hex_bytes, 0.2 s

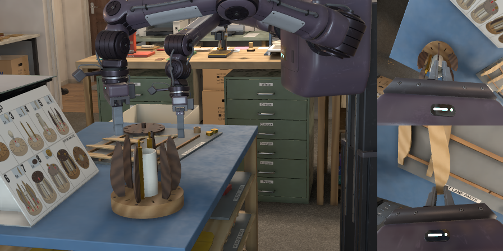R -42 502 1941, 1 98 -21, -2 21 98, 17. L -185 369 1490, 0 100 2, -26 -2 96, 8. Base. Camera 574, -1 24 97, 100 4 0

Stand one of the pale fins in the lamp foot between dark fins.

84A6FB7D896481D53CFFF76491D7D071B77986BC35800800800
